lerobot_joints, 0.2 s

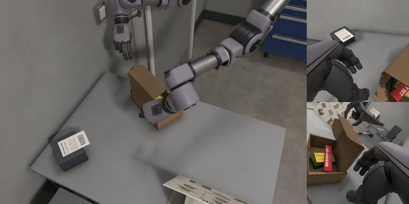R joints 19 9 93 49 -83 -45, 550 -196 201, 5 21 -98, 60 78 20, 42, tips 15 19 125, 23 75 125, 5 75 125, -11 40 66, -27 37 59. L joints 46 0 50 34 -77 -17, 655 143 205, -29 -35 -89, -89 44 12, 42, tips 15 -18 124, 23 -75 126, 5 -75 125, -11 -40 66, -27 -38 59. Torso joints 690. Base. Camera 977 649 1012, -33 -53 -78, -81 59 -5
{"right_j1.pos": 18.7, "right_j2.pos": 9.1, "right_j3.pos": 93.0, "right_j4.pos": 48.9, "right_j5.pos": -82.6, "right_j6.pos": -45.4, "right_grip.pos": 43, "right_thumb_x.pos": 15.1, "right_thumb_y.pos": 18.6, "right_thumb_z.pos": 124.5, "right_index_x.pos": 23.1, "right_index_y.pos": 75.4, "right_index_z.pos": 125.1, "right_middle_x.pos": 5.0, "right_middle_y.pos": 75.1, "right_middle_z.pos": 125.4, "right_ring_x.pos": -11.3, "right_ring_y.pos": 40.2, "right_ring_z.pos": 65.7, "right_little_x.pos": -27.0, "right_little_y.pos": 37.4, "right_little_z.pos": 59.5, "left_j1.pos": 46.0, "left_j2.pos": -0.5, "left_j3.pos": 50.2, "left_j4.pos": 33.6, "left_j5.pos": -77.1, "left_j6.pos": -17.5, "left_grip.pos": 44, "left_thumb_x.pos": 15.4, "left_thumb_y.pos": -18.1, "left_thumb_z.pos": 124.1, "left_index_x.pos": 23.0, "left_index_y.pos": -75.2, "left_index_z.pos": 125.6, "left_middle_x.pos": 5.0, "left_middle_y.pos": -75.1, "left_middle_z.pos": 125.4, "left_ring_x.pos": -11.3, "left_ring_y.pos": -40.2, "left_ring_z.pos": 66.0, "left_little_x.pos": -27.1, "left_little_y.pos": -37.7, "left_little_z.pos": 59.3, "t1.pos": 690.5, "forward.pos": 0.0, "left.pos": 0.0, "turn_left.pos": 0.0}

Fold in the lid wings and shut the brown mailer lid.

{"right_j1.pos": 23.2, "right_j2.pos": 7.0, "right_j3.pos": 88.0, "right_j4.pos": 44.7, "right_j5.pos": -83.2, "right_j6.pos": -36.5, "right_grip.pos": 44, "right_thumb_x.pos": 15.2, "right_thumb_y.pos": 18.5, "right_thumb_z.pos": 124.5, "right_index_x.pos": 22.7, "right_index_y.pos": 75.5, "right_index_z.pos": 125.0, "right_middle_x.pos": 5.0, "right_middle_y.pos": 75.0, "right_middle_z.pos": 125.4, "right_ring_x.pos": -11.5, "right_ring_y.pos": 40.1, "right_ring_z.pos": 65.4, "right_little_x.pos": -27.3, "right_little_y.pos": 37.3, "right_little_z.pos": 59.6, "left_j1.pos": 46.1, "left_j2.pos": -0.4, "left_j3.pos": 50.0, "left_j4.pos": 33.7, "left_j5.pos": -77.0, "left_j6.pos": -17.6, "left_grip.pos": 44, "left_thumb_x.pos": 15.5, "left_thumb_y.pos": -18.0, "left_thumb_z.pos": 124.1, "left_index_x.pos": 22.9, "left_index_y.pos": -74.8, "left_index_z.pos": 125.6, "left_middle_x.pos": 5.0, "left_middle_y.pos": -74.6, "left_middle_z.pos": 125.3, "left_ring_x.pos": -11.4, "left_ring_y.pos": -40.3, "left_ring_z.pos": 66.2, "left_little_x.pos": -27.4, "left_little_y.pos": -38.0, "left_little_z.pos": 59.6, "t1.pos": 690.5, "forward.pos": -0.1, "left.pos": 0.0, "turn_left.pos": 0.0}
